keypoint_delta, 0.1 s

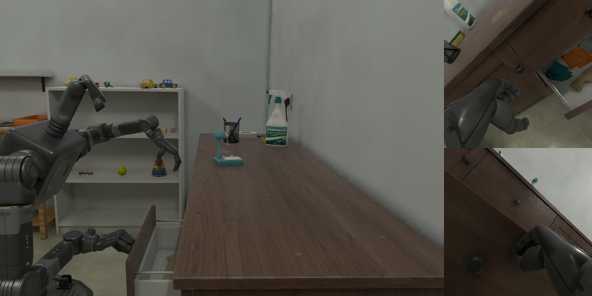R -318 627 1247, 79 62 2, 62 -79 2, 0, tips 14 39 124, 21 49 124, 4 45 123, -12 51 122, -28 53 109. L -252 405 1644, -11 99 -1, -99 -11 -3, 52, tips 15 -14 124, 21 -81 125, 4 -81 125, -13 -81 122, -27 -83 109. Base. Camera 1108, 0 18 98, 100 -1 0

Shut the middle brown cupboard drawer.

R521501500500500501500500501t500505499i501502501m499503502r500501500l500501500 L500500500505501500496500500t500500500i500500500m500500500r500500500l499500500 B500500500
